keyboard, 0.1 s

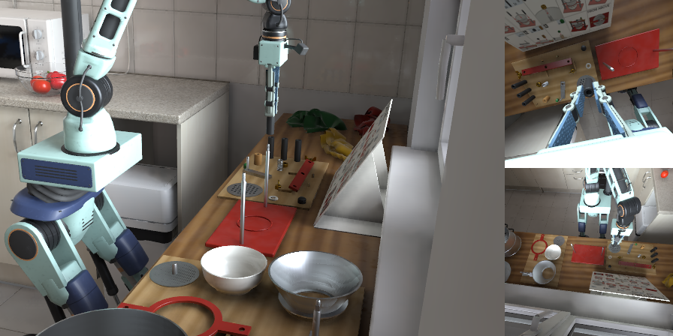R 64 387 1540, 1 100 2, -25 2 -97, 21. Base. Camera 663, 1 34 94, 100 -3 0

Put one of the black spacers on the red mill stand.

> d1 r8 s19 x10
